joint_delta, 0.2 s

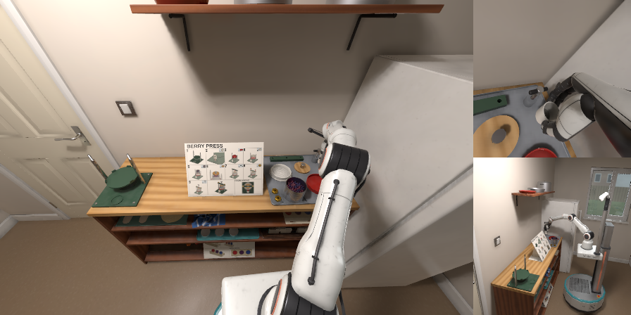R joints 32 51 60 -33 41 26, 750 -468 107, 0 -1 -100, 60 -80 1, 45, tips 21 33 176, 34 100 178, 9 99 177, -14 58 81, -31 59 73. Torso joints 519. Base. Camera 27 146 775, 75 -7 -65, -9 -100 0

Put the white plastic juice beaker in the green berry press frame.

R478419600475494543485t502516497i499490498m500493498r500502498l500500500 B500500500
